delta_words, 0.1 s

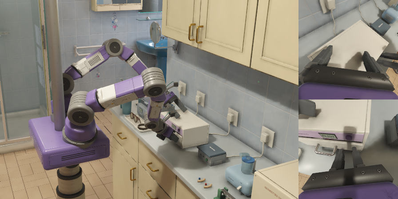R 142 849 1727, 53 67 51, 69 1 -72, 27. L 188 771 1884, 67 66 -33, -44 0 -90, 94. Camera 905, 1 35 94, 100 -2 0

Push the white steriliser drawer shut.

R up 1 tipaway 0 open 1 L down 5 away 1 tipleft 1
